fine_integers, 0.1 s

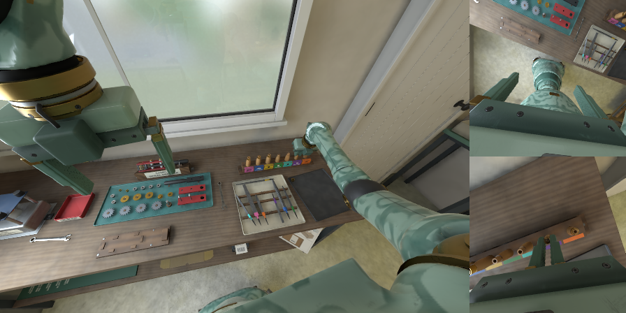R 587 -504 779, 34 -10 -93, -27 -96 0, 11. L 336 88 1156, 1 -1 -100, 0 -100 1, 110. Base. Camera 148 -22 1350, 66 -21 -72, -30 -95 0
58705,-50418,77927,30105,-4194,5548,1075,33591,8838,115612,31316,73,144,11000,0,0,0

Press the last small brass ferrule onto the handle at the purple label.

58588,-50380,77775,30244,-4209,5132,0,33871,8605,115623,31338,75,108,11000,7,0,-2
